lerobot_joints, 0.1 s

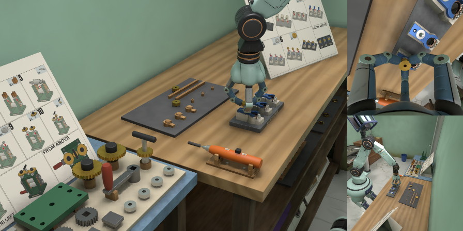R joints -19 18 116 -16 37 -148, 391 109 54, 3 -11 -99, -100 1 -3, 20, tips 0 -18 131, 15 8 132, -17 9 131. Torso joints 225. Base. Camera -14 1125 584, 48 -75 -46, -85 -53 -2
{"j1.pos": -18.6, "j2.pos": 18.4, "j3.pos": 116.5, "j4.pos": -16.0, "j5.pos": 37.2, "j6.pos": -148.2, "grip.pos": 14, "thumb_x.pos": 0.0, "thumb_y.pos": -18.0, "thumb_z.pos": 130.9, "index_x.pos": 14.8, "index_y.pos": 8.1, "index_z.pos": 132.5, "middle_x.pos": -17.3, "middle_y.pos": 9.4, "middle_z.pos": 131.0, "t1.pos": 225.5, "forward.pos": 0.0, "left.pos": 0.0, "turn_left.pos": 0.0}

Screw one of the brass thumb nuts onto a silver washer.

{"j1.pos": -18.5, "j2.pos": 18.4, "j3.pos": 116.5, "j4.pos": -16.6, "j5.pos": 37.2, "j6.pos": -147.9, "grip.pos": 4, "thumb_x.pos": 0.0, "thumb_y.pos": -12.6, "thumb_z.pos": 127.8, "index_x.pos": 8.8, "index_y.pos": 4.1, "index_z.pos": 127.5, "middle_x.pos": -8.3, "middle_y.pos": 5.3, "middle_z.pos": 126.7, "t1.pos": 225.5, "forward.pos": 0.0, "left.pos": 0.1, "turn_left.pos": 0.0}
